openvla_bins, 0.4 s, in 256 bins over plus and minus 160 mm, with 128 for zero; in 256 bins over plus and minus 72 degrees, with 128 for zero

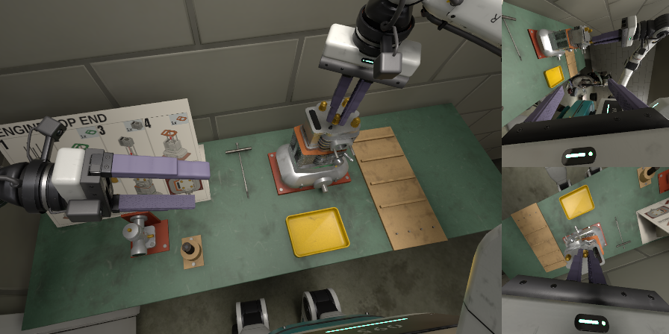R 172 -102 505, -1 45 89, -94 -30 14, 13. L -90 33 399, 93 4 37, 35 -47 -81, 110. Base. Camera 708, 1 -44 -90

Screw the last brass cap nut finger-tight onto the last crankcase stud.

127 131 137 129 105 81 0 128 128 128 128 128 128 220 128 128 128
